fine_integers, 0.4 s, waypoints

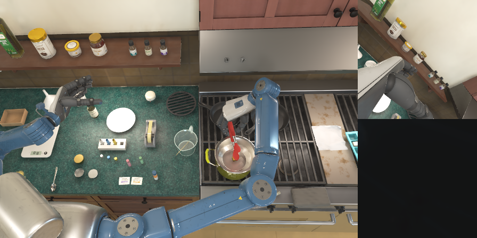R 603 -647 194, -12 2 -99, -9 100 3, 32, tips 21 41 177, 33 94 178, 9 94 178, -15 57 94, -30 56 85. L 653 -32 457, 47 -87 -17, -86 -49 13, 136, tips 21 15 175, 30 -148 177, 6 -149 178, -18 -150 173, -40 -147 146. Camera -91 -479 1393, 53 6 -84, 3 -100 -6
60315,-64720,19410,1441,-30146,-384,3199,2129,4058,17662,3338,9411,17760,893,9363,17769,-1458,5700,9394,-3027,5570,8457,65285,-3220,45672,17510,-8921,13612,13630,2135,1544,17529,2992,-14844,17698,564,-14897,17792,-1779,-14988,17262,-3987,-14704,14585

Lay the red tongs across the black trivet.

60373,-64641,19350,1439,-30149,-384,1969,2133,4642,17658,3337,9012,17759,892,8592,17770,-1474,5711,9405,-2974,5568,8505,65302,-3215,45659,17518,-8923,13602,13630,2130,1542,17530,2994,-14843,17698,561,-14896,17792,-1783,-14988,17262,-3989,-14703,14586
